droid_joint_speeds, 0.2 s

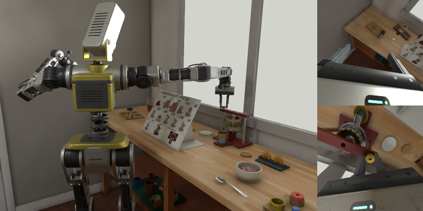R joints 32 95 -38 56 -83 87 164, 275 -710 209, 0 0 -100, 36 93 0, 25. L joints 55 48 -21 112 -109 87 7, 515 214 380, 63 -44 -64, -58 -82 0, 110. Torso joints 459. Base. Camera -1215 -235 551, 97 -5 -22, -5 -100 0

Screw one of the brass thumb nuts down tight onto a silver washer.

[-0.01, 0.02, -0.02, 0.01, 0.03, -0.02, 0.06, 0.86, 0.00, 0.00, 0.00, 0.01, 0.00, 0.00, 0.00, 0.00, 0.000, 0.000, 0.000, 0.00]
